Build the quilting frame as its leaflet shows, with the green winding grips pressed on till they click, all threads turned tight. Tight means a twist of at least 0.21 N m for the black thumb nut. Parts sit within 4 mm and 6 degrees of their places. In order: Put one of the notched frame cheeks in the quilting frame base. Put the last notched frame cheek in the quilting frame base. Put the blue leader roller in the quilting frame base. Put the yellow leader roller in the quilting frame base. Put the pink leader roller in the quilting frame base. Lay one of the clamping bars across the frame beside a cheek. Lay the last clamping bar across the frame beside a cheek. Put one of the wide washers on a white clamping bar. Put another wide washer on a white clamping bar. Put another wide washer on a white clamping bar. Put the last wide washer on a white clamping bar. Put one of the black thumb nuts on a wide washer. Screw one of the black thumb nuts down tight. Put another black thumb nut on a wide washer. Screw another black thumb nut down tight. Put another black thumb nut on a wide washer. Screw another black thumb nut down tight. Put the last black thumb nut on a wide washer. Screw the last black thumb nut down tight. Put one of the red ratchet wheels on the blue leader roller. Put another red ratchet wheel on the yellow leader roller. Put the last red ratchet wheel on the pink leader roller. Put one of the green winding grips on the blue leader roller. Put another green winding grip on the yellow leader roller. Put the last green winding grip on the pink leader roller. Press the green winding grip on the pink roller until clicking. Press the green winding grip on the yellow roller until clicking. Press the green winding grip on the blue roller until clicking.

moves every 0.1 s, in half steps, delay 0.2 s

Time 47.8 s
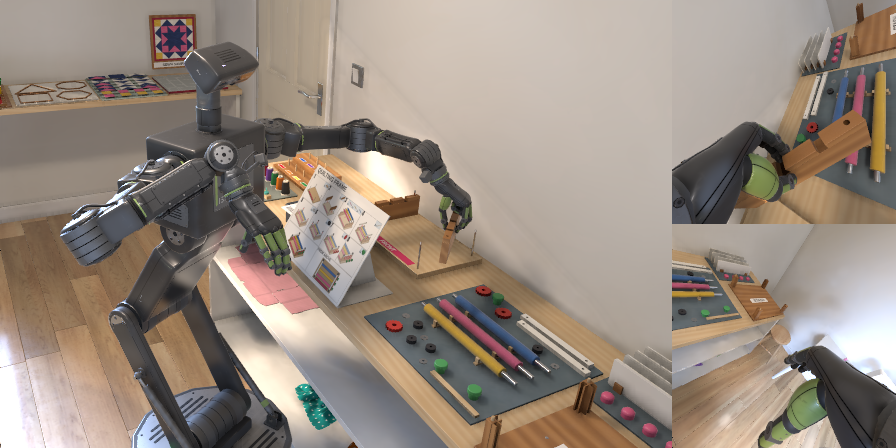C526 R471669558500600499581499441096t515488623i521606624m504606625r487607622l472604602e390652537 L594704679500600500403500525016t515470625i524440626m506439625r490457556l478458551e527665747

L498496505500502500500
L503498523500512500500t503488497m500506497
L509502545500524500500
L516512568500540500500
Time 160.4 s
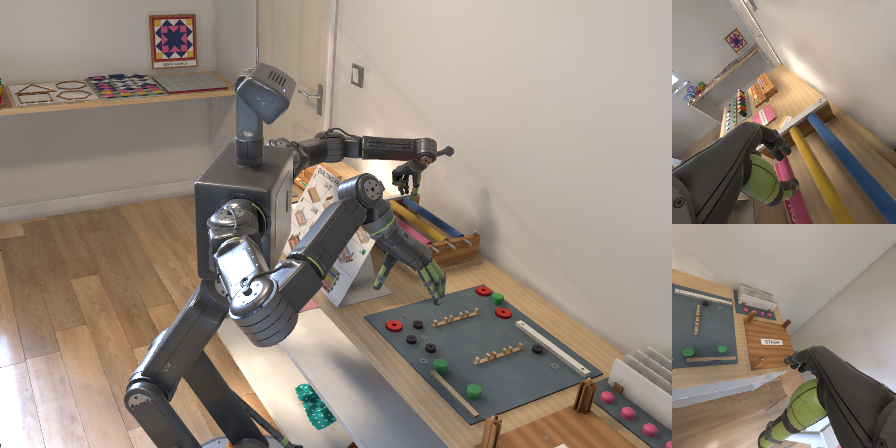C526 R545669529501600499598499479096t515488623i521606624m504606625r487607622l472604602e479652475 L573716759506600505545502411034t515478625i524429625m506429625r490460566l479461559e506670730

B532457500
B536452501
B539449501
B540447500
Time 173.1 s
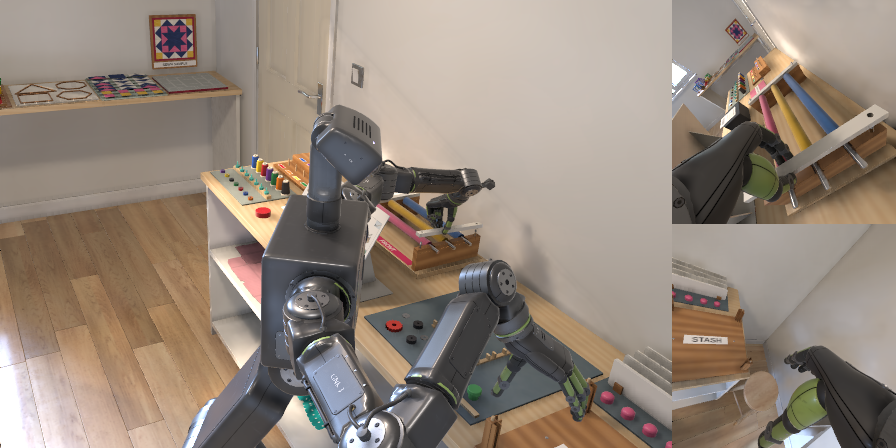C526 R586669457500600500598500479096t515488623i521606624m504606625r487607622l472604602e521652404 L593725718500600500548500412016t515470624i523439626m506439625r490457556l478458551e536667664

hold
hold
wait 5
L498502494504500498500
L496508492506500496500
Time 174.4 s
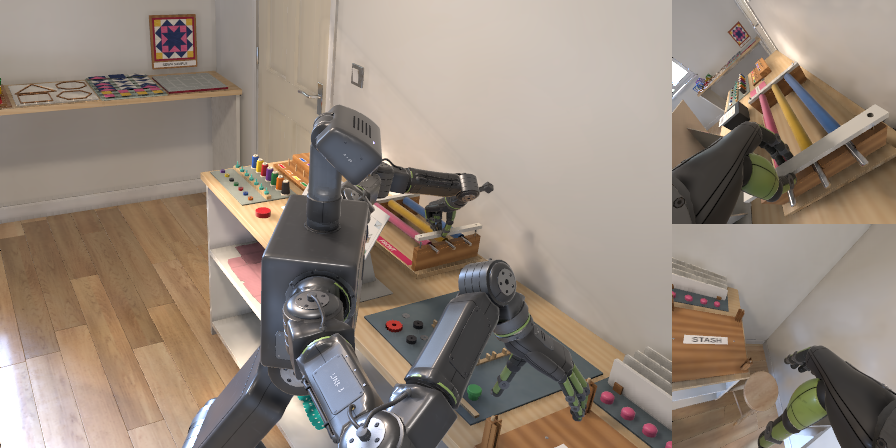C526 R586669457500600500598500479096t515488623i521606624m504606625r487607622l472604602e521652404 L593727717503600505548503412016t514470624i523439626m506439625r490457556l478458551e533666665

hold
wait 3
L498498498
L500502498
L500504500
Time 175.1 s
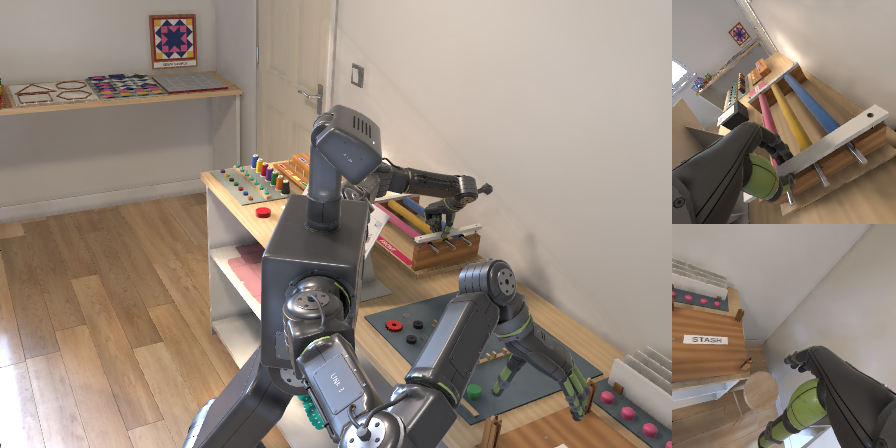C526 R586669457500600500598500479096t515488623i521606624m504606625r487607622l472604602e521652404 L593727717503600505548503413016t514470624i523439626m506439625r490457556l478458551e533666665

L498504500
L498502500
L498502500
L498500500
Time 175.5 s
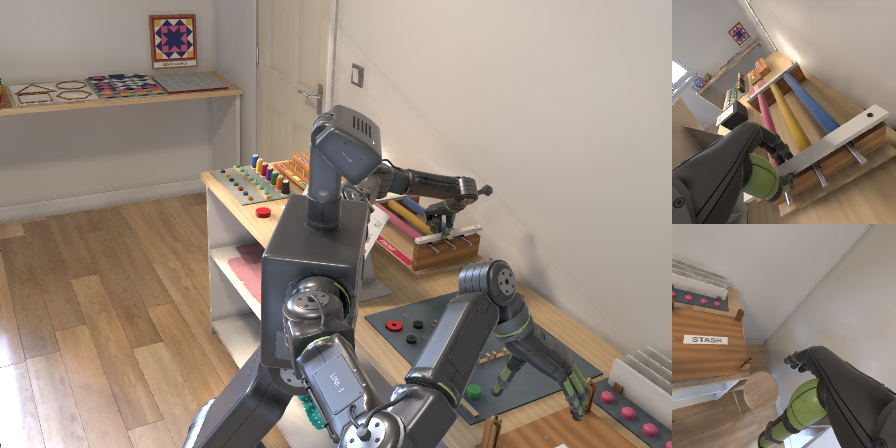C526 R586669457500600500598500479096t515488623i521606624m504606625r487607622l472604602e521652404 L593729717503600505548503413016t514470624i523439626m506439625r490457556l478458551e533667665

hold
hold
L498498498
L496502498
L496504498
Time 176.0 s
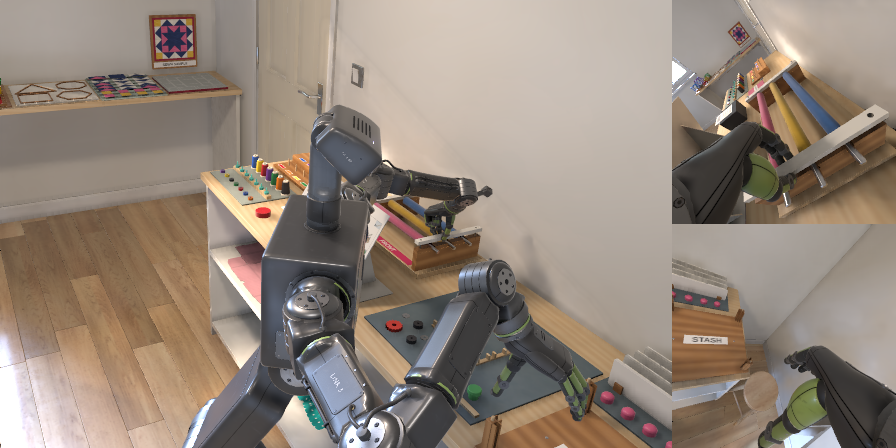C526 R586669457500600500598500479096t515488623i521606624m504606625r487607622l472604602e521652404 L593730717503600505548503413016t514470624i523439626m506439625r490457556l478458551e534667665

L496506498
L498506498
L498506498
L498508498
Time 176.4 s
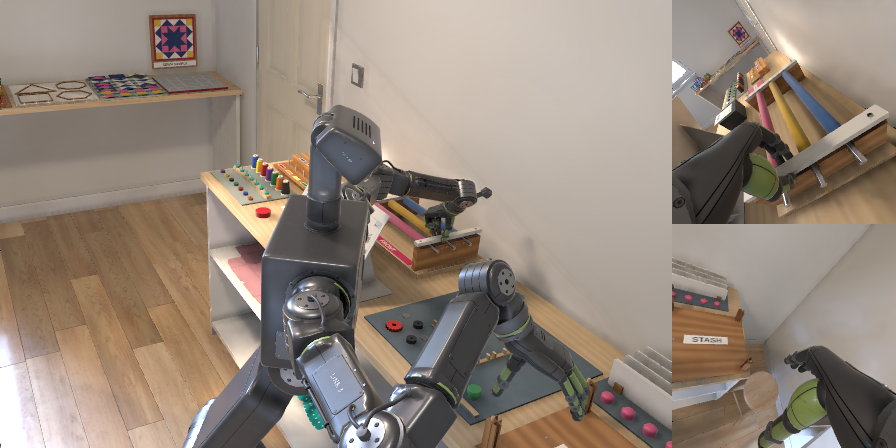C526 R586669457500600500598500479096t515488623i521606624m504606625r487607622l472604602e521652404 L593731717503600505548503413016t515470624i523439626m506439625r490457556l478458551e534667664

L498508498
L498506498
L498506498
L498508498
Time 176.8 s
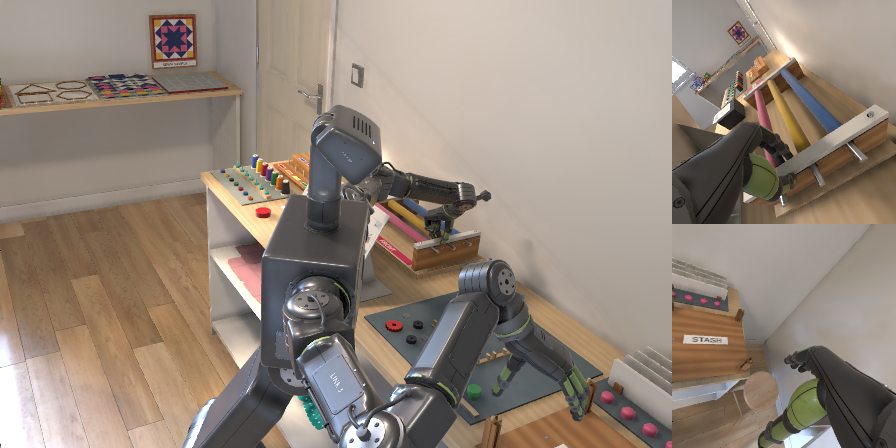C526 R586669457500600500598500479096t515488623i521606624m504606625r487607622l472604602e521652404 L593734717503600505548503413016t514470624i523439626m506439625r490457556l478458551e534668664

L498496498
hold
L498496500
hold
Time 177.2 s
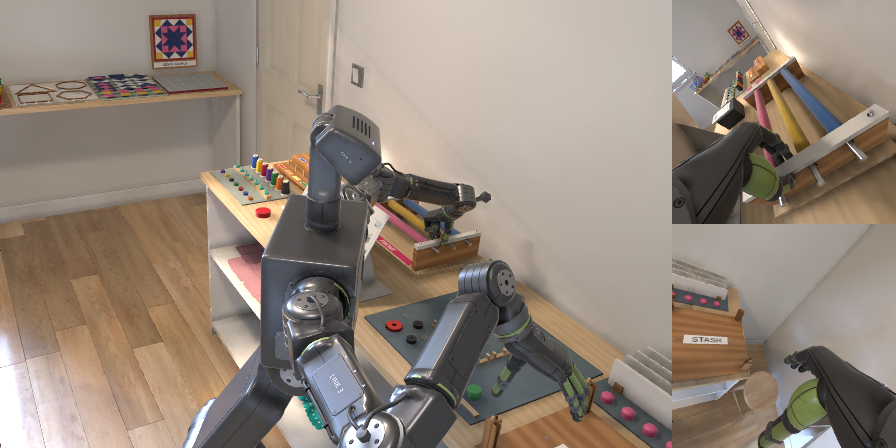C526 R586669456500600500598500479096t515488623i521606624m504606625r487607622l472604602e521652404 L593734717504600505548503413016t515470624i523439626m506439625r490457556l478458551e534668664

hold
hold
Lt500492498i500504499m500504498
Lt500497499i500501499m500501499
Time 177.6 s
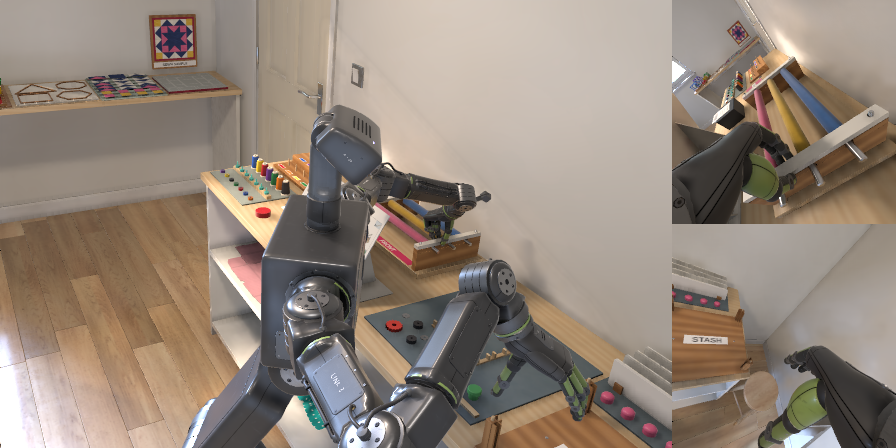C526 R586669456500600500598500479096t515488623i521606624m504606625r487607622l472604602e521652404 L593734717503600505548503413016t514470624i523439626m506439625r490457556l478458551e534668664

Lt500501500i500499500m500499500
Lt500503500i500497500m500497500
Lt500505500i500495500m500495500
Lt500506500i500492500m500492500r500502504l500501501
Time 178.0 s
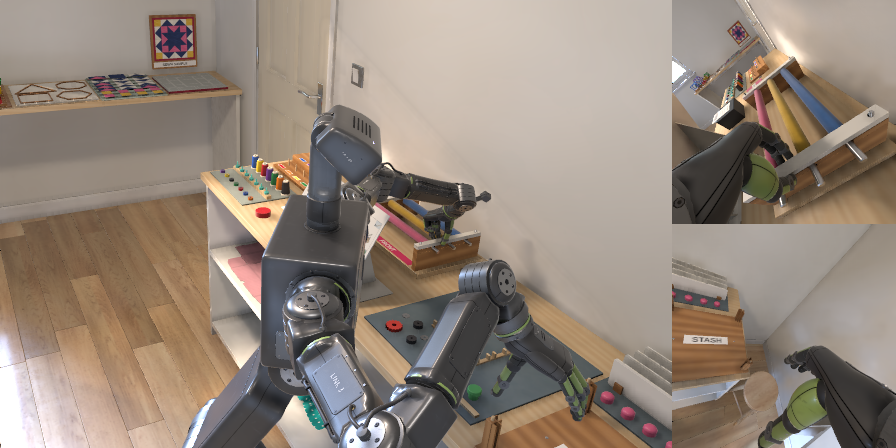C526 R586669457500600500598500479096t515488623i521606624m504606625r487607622l472604602e521652404 L593734717503600505548503413019t514472625i524438626m506438625r490457556l478458551e534668664

Lt501503500i500494500m500494500r500501503l501502505
Li500497500m500497500r500502507l500501504
Lr500500504l500501503
Lr500500504l500500502
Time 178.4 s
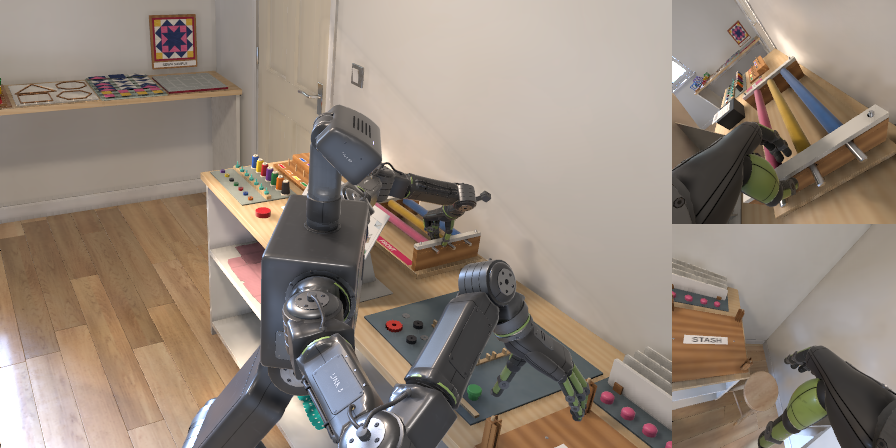C526 R586669457500600500598500479096t515488623i521606624m504606625r487607622l472604602e521652404 L593734717503600505548503413031t515476625i524431626m506431625r490458560l478460555e534668664

Lr500500502
Lr500500502l500500502
Lr500500502
L498494498r500500502l500500502
L498478498r500501501
L498460494r500501501l501500501
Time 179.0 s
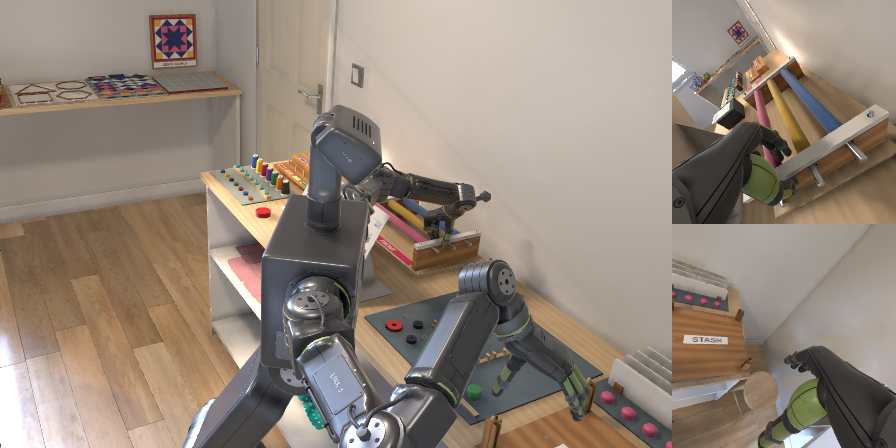C526 R586669457500600500598500479096t515488623i521606624m504606625r487607622l472604602e521652404 L593734717503600505548503413031t515476625i524431625m506431625r490459565l478460558e534668664

L503450484
L511452470
L528472443l500501501
L543498418500500502500
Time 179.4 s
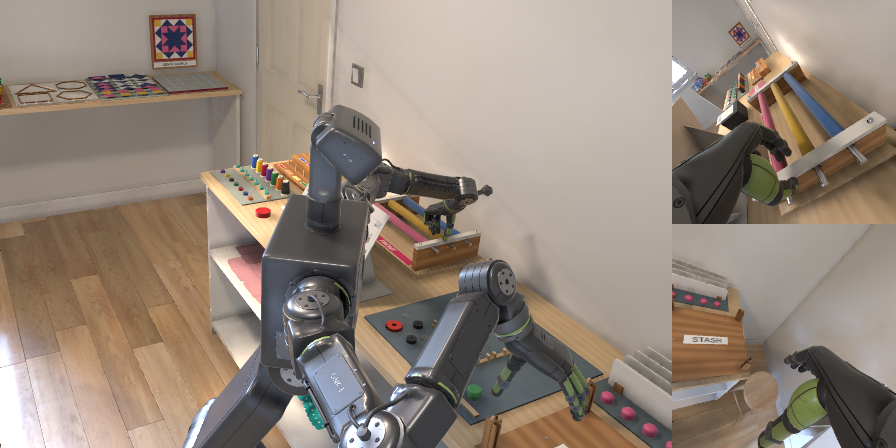C526 R586669457500600500598500479096t515488623i521606624m504606625r487607622l472604602e521652404 L594726715504600505548503413031t515476625i524431625m506431625r490460566l479460559e533665665

L548520406
L544530408
L539538412
L533538421
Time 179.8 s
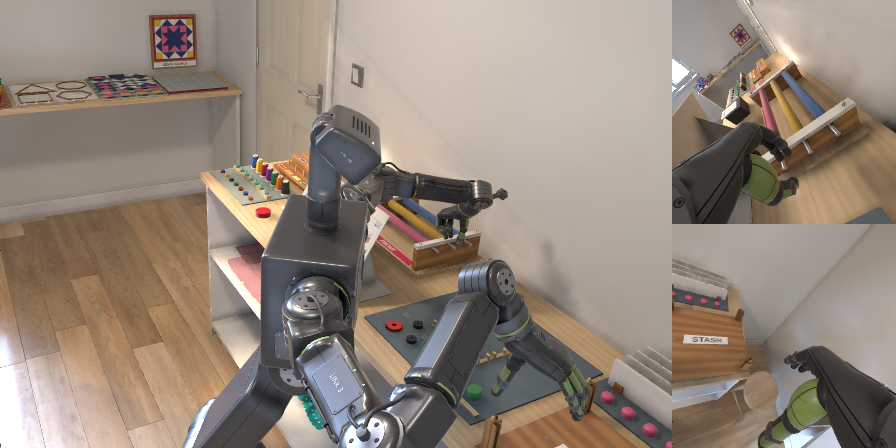C526 R586669456500600500598500479096t515488623i521606624m504606625r487607622l472604602e521652404 L603727698503600505548503413031t515476625i524431625m506431625r490460566l478461560e540671662

L526530439
L520520459
L511508478
L502500492
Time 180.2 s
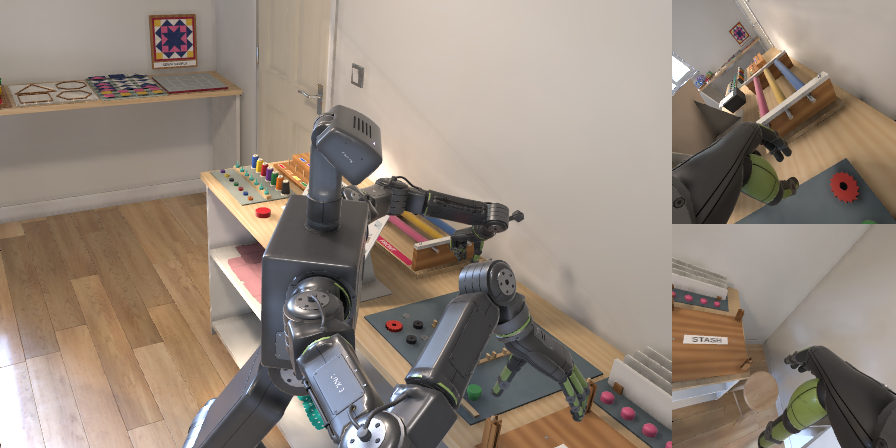C526 R586669456500600500598500479096t515488623i521606624m504606625r487607622l472604602e521652404 L610735683503600505548504413031t515476625i524431625m506431625r490460566l478461560e546677658

hold
hold
Li500498500m500501500
Lt500508501i499489502m499509494
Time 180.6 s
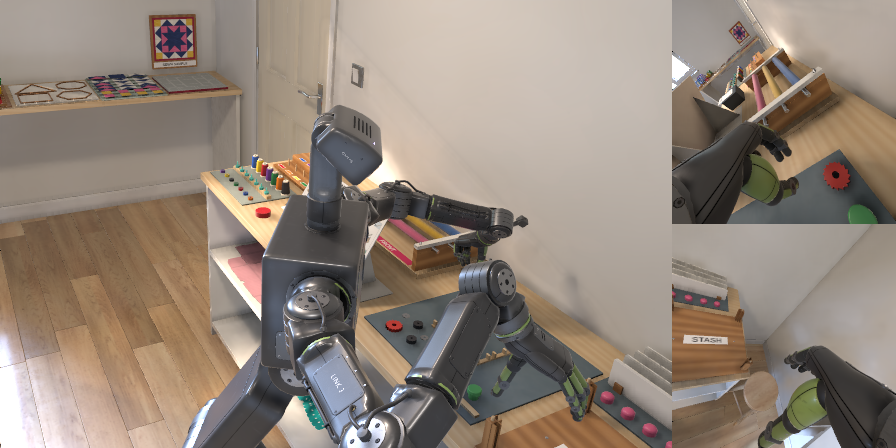C526 R586669456500600500598500479096t515488623i521606624m504606625r487607622l472604602e521652404 L611736681503600505549503413031t515476625i524431625m506431625r490460566l478461560e547678657

Lt500521502i496476502m499522478
Lt500531500i496469499m500522463
Lt500528497i494475496m501513460
Li494487496m501504474
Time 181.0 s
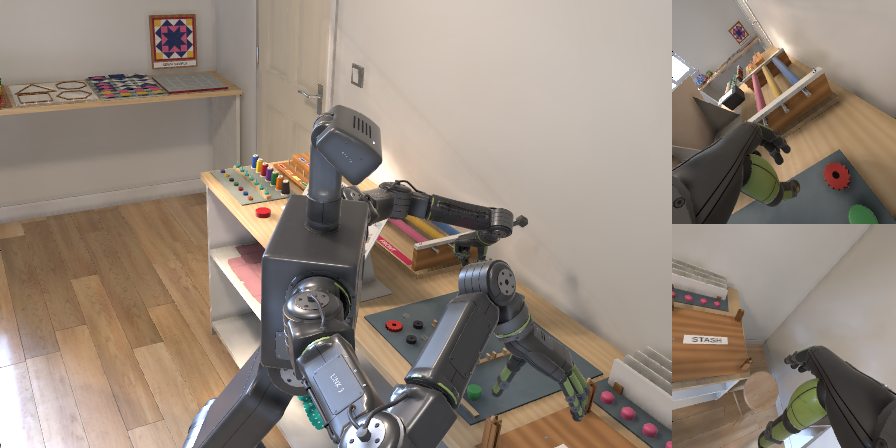C526 R586669456500600500598500479096t515488623i521606624m504606625r487607622l472604602e521652404 L611736681503600505548503413044t515489627i522413628m505447611r490460566l478461560e547678657

Lt500508498i496495498m501502489
Lm500502494
hold
hold
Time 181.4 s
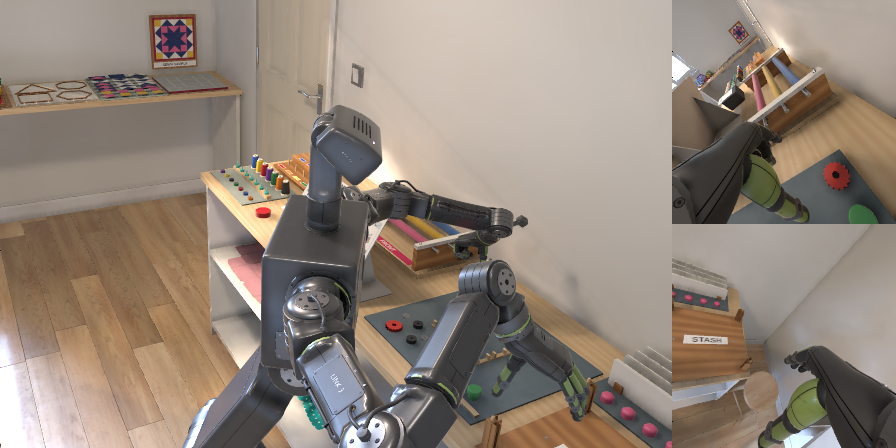C526 R586669456500600500598500479096t515488623i521606624m504606625r487607622l472604602e521652404 L611736681503600505548503413071t515512623i515396624m506456578r490460566l478461560e547678657

L511502480500502500500t500488502i500511502
L524506457500506500500
L539510430500512500500t500487501i500512501e537516475
L551514414500516500500t500491497i500511493
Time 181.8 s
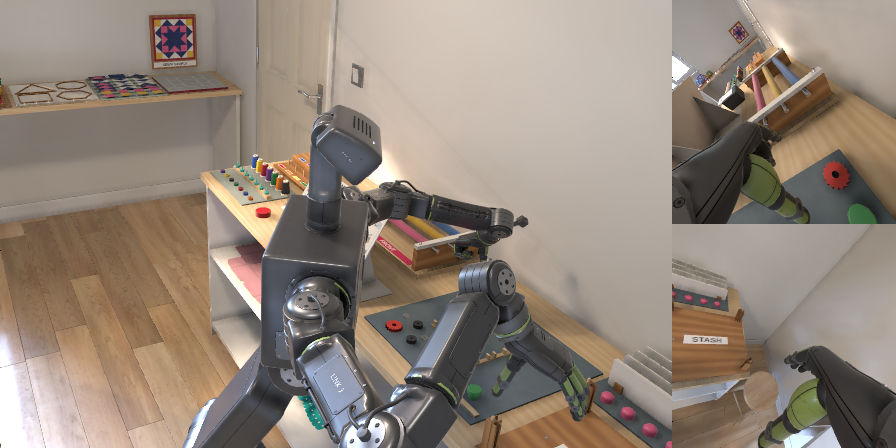C526 R586669457500600500598500479096t515488623i521606624m504606625r487607622l472604602e521652404 L613736679503600505547503412063t515506624i515401625m506457574r490460566l478461560e549679655

L556514406500524500500t500491492i500511490
L554514404500530502500t500489485i500512483
L552514402500538502500t501490485i501510488
L550516400498544500500t501489489i501510493
